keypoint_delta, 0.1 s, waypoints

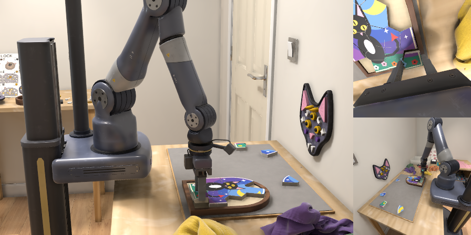R 63 544 1187, 0 100 0, 11 0 -99, 49. Base. Camera 611, 0 26 97, 100 1 0

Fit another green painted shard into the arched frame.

R502510500500500495500500505 B500500500
